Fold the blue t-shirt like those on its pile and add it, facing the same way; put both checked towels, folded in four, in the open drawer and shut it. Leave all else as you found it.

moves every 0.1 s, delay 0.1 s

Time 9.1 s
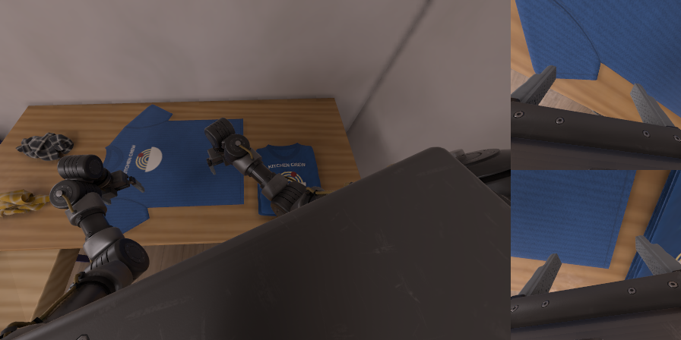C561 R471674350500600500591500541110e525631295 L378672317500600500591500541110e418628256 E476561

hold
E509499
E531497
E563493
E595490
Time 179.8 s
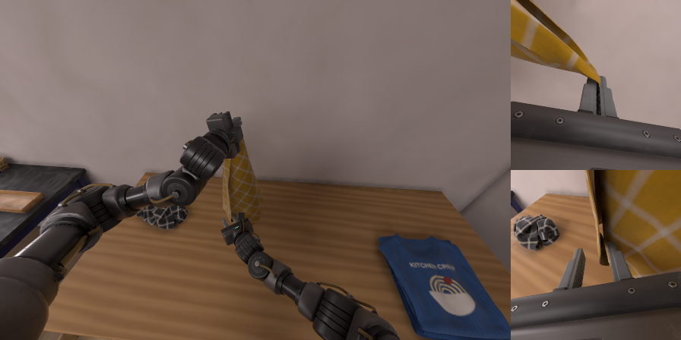C541 R470675373456537582588497548012e546631276 L486568384527509596479403515002e403593321 E507541

hold
hold
hold
hold
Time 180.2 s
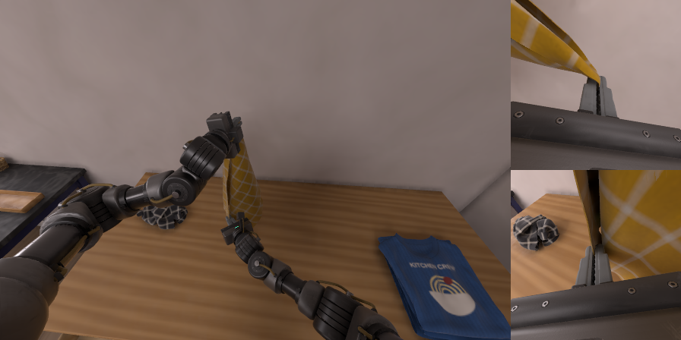C541 R470675373456537582588497548002e546631276 L486568384527509596479403515002e403593321 E507541

hold
hold
hold
hold
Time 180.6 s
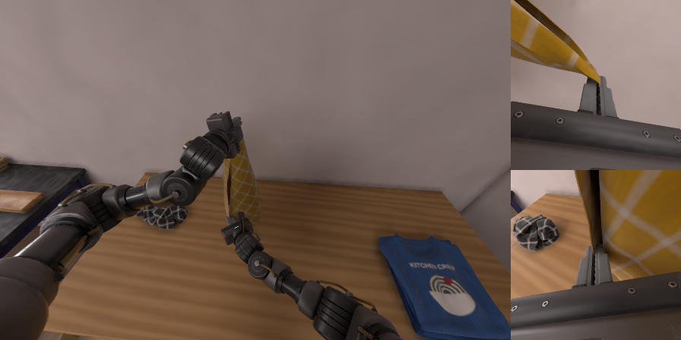C541 R470675373456537582588497548002e546631276 L486568384527509596479403515002e403593321 E507541

hold
hold
hold
hold
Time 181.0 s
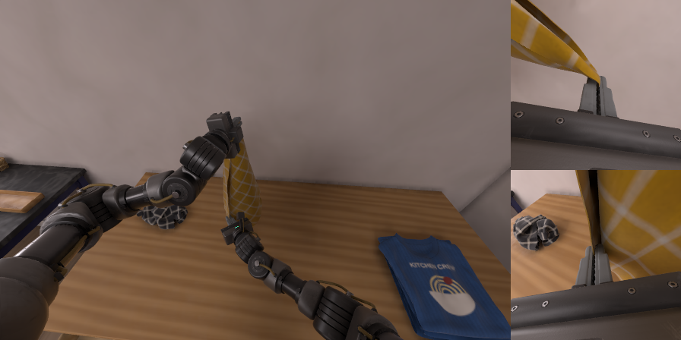C541 R470675373456537582588497548002e546631276 L486568384527509596479403515002e403593321 E507541

hold
hold
R513497496500501498500 L498500499500499501500
R526494493501502496500 L495500499499499502500
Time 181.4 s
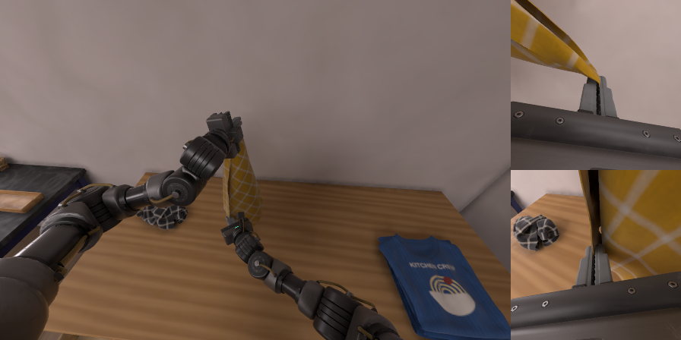C541 R472675372457538582588496548002e549632275 L486568384527509596479403515002e403592321 E507541

R532493492502502495500 L494500499498499502500
R531492492502502495500 L494502499498499502500
R531490493501503495500 L493501499499498502500
R530490494501503495500 L491502499498498502500
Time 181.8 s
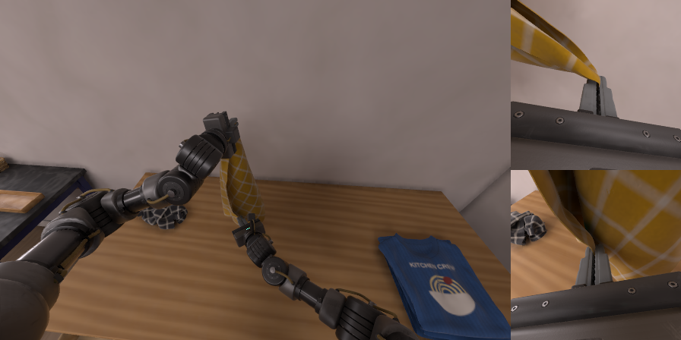C541 R485671369463540584589488544002e561636271 L483569384525513596482403517002e402595320 E507541

R531489495501502495500e529502496 L490502499498499502500
R531489495502502495500e529500497 L492504499498499502500
R532488496502502495500 L491501500499498502500
R532488497501502494500 L490502499498498502500
